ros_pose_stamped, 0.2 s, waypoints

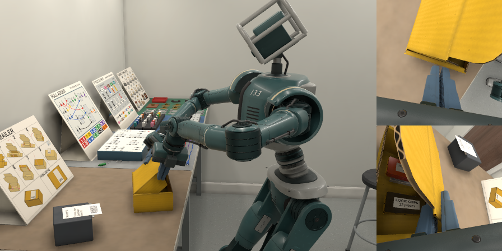R 480 -95 117, 46 78 -43, 66 2 75, 7. L 449 95 137, 26 -36 -90, -97 -9 -24, 3. Base. Camera 560 1408 656, -15 -96 -25, -99 15 0
right_pose: {position: {x: 0.4803, y: -0.0953, z: 0.1165}, orientation: {x: -0.452, y: -0.715, z: -0.532, w: 0.016}}
right_gripper: {position: 0.0071}
left_pose: {position: {x: 0.4488, y: 0.0951, z: 0.1367}, orientation: {x: 0.704, y: -0.672, z: 0.225, w: 0.042}}
left_gripper: {position: 0.0027}
base: {forward: 0.0000, left: 0.0000, turn_left: 0.000}

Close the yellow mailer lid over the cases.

right_pose: {position: {x: 0.4742, y: -0.0964, z: 0.1036}, orientation: {x: -0.432, y: -0.718, z: -0.546, w: -0.013}}
right_gripper: {position: 0.0000}
left_pose: {position: {x: 0.4309, y: 0.0934, z: 0.1875}, orientation: {x: 0.704, y: -0.673, z: 0.224, w: 0.043}}
left_gripper: {position: 0.0064}
base: {forward: 0.0002, left: 0.0000, turn_left: 0.000}
